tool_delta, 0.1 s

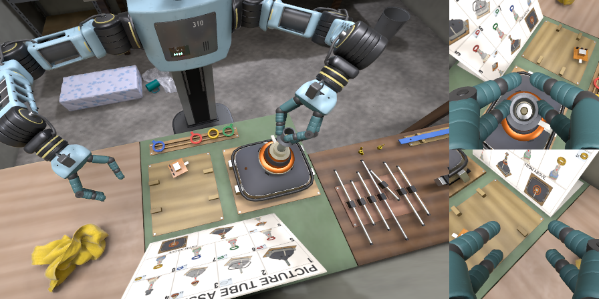R -316 520 152, 60 70 -38, -54 0 -84, 50, tips 19 -33 131, 19 33 131, -19 33 131, -19 -33 131. L 142 428 248, -52 71 -48, -68 0 74, 8, tips 19 13 128, 19 -10 128, -19 -20 131, -19 20 130. Base. Camera 723, -2 90 44, 100 2 0

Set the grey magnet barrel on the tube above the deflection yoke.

R500500500500500500499t500500500i500500499m500501500r500499500 L474501525500500500499t500500500i500500500m500511496r500488496
